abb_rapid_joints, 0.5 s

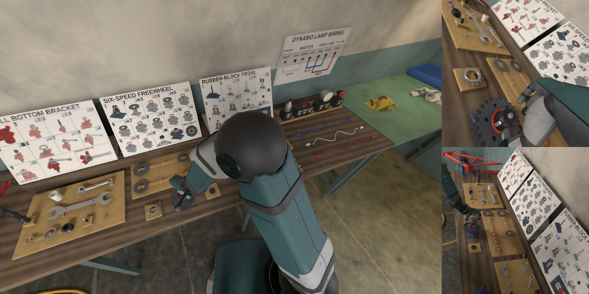R joints -53 29 130 -18 1, 333 389 88, 1 2 -100, 61 79 2, 35, tips 15 12 111, 15 81 112, 6 44 75. Torso joints 669. Base. Camera 17 181 796, 64 7 -77, 10 -99 0
MoveAbsJ [-53.1,28.7,130.5,-17.5,0.6], vmax, fine, tool0;
g_MoveTo 35.3;
Set_thumb [15.3,12.3,111.0];
Set_index [15.0,81.2,112.0];
Set_middle [6.3,44.0,74.8];
Set_torso [668.6];
Set_base [0.0,0.0,0.0];

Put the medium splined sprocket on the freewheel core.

MoveAbsJ [-53.1,28.4,130.5,-17.2,0.6], vmax, fine, tool0;
g_MoveTo 37.4;
Set_thumb [16.3,10.3,114.0];
Set_index [15.0,84.2,116.0];
Set_middle [6.3,43.8,75.1];
